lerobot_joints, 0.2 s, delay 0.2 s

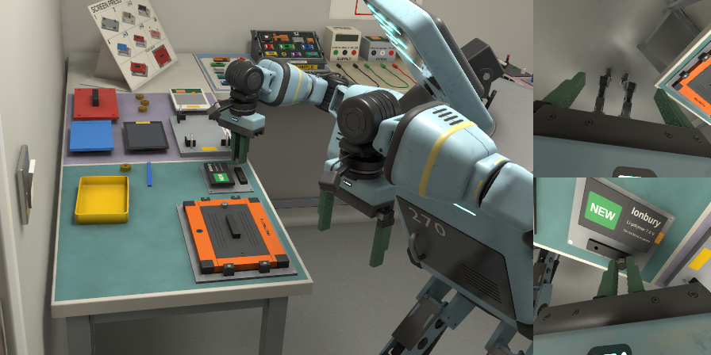R joints -45 58 93 126 93 -105 -10, 227 -559 51, 0 0 -100, 24 -97 0, 14. L joints 148 19 -87 100 -64 97 -97, 431 34 192, 0 0 -100, 0 -100 0, 110. Torso joints 335. Base. Camera 1082 621 713, -56 -70 -44, -80 59 8
{"right_j1.pos": -45.1, "right_j2.pos": 58.1, "right_j3.pos": 93.2, "right_j4.pos": 126.0, "right_j5.pos": 92.6, "right_j6.pos": -105.4, "right_j7.pos": -9.9, "right_grip.pos": 13, "left_j1.pos": 147.8, "left_j2.pos": 19.0, "left_j3.pos": -86.8, "left_j4.pos": 99.7, "left_j5.pos": -63.7, "left_j6.pos": 96.9, "left_j7.pos": -96.9, "left_grip.pos": 100, "t1.pos": 335.4, "forward.pos": 0.0, "left.pos": 0.0, "turn_left.pos": 0.0}

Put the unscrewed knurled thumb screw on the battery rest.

{"right_j1.pos": -45.3, "right_j2.pos": 56.7, "right_j3.pos": 89.3, "right_j4.pos": 126.8, "right_j5.pos": 90.1, "right_j6.pos": -102.1, "right_j7.pos": -10.7, "right_grip.pos": 0, "left_j1.pos": 147.8, "left_j2.pos": 19.0, "left_j3.pos": -86.8, "left_j4.pos": 99.8, "left_j5.pos": -63.7, "left_j6.pos": 96.9, "left_j7.pos": -96.9, "left_grip.pos": 100, "t1.pos": 335.4, "forward.pos": 0.0, "left.pos": 0.0, "turn_left.pos": 0.0}
